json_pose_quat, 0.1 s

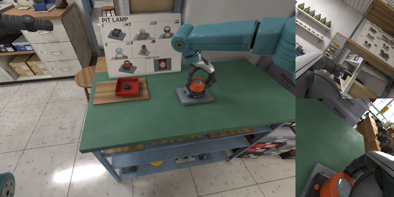R 561 -354 81, 0 0 -100, -40 -92 0, 53, tips 15 12 124, 21 80 125, 4 79 125. L 513 103 402, 44 -90 -7, -86 -40 -31, 96, tips 15 12 123, 21 -106 124, 4 -106 125. Base. Camera 200 -21 454, 65 -18 -73, -27 -96 0
{"right": {"position": [0.561, -0.354, 0.081], "rotation": [0.002, -0.979, 0.204, 0.001], "gripper": 0.053, "thumb": [0.015, 0.012, 0.124], "index": [0.021, 0.080, 0.125], "middle": [0.004, 0.079, 0.125]}, "left": {"position": [0.513, 0.103, 0.402], "rotation": [0.266, 0.550, -0.480, 0.630], "gripper": 0.096, "thumb": [0.015, 0.012, 0.123], "index": [0.021, -0.106, 0.124], "middle": [0.004, -0.106, 0.125]}, "base": [0.000, 0.000, 0.000]}

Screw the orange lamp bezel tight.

{"right": {"position": [0.563, -0.353, 0.082], "rotation": [0.002, -0.919, 0.395, 0.001], "gripper": 0.037, "thumb": [0.016, 0.025, 0.123], "index": [0.020, 0.071, 0.124], "middle": [0.004, 0.074, 0.124]}, "left": {"position": [0.514, 0.103, 0.402], "rotation": [0.267, 0.549, -0.481, 0.630]}}
